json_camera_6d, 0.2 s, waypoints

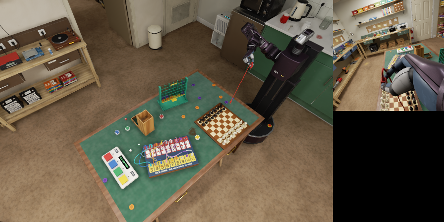R 619 -335 1379, 29 96 -1, -94 29 -20, 2, tips 11 28 104, 16 47 106, 6 38 53, -8 36 47, -18 35 42. Base. Camera 1472, 0 -59 -81
{"arm": {"position": [0.619, -0.335, 1.379], "rotation": [0.194, -0.065, -0.979, -0.936, 0.288, -0.205], "gripper": 0.002, "thumb": [0.011, 0.028, 0.104], "index": [0.016, 0.047, 0.106], "middle": [0.006, 0.038, 0.053], "ring": [-0.008, 0.036, 0.047], "little": [-0.018, 0.035, 0.042]}, "base": [0.000, 0.000, 0.000]}

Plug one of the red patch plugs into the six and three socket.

{"arm": {"position": [0.570, -0.358, 1.395], "rotation": [0.201, -0.050, -0.978, -0.939, 0.276, -0.207], "gripper": 0.000, "thumb": [0.014, 0.041, 0.100], "index": [0.016, 0.032, 0.099], "middle": [0.006, 0.037, 0.053], "ring": [-0.008, 0.036, 0.046], "little": [-0.018, 0.035, 0.042]}, "base": [0.000, 0.000, 0.000]}
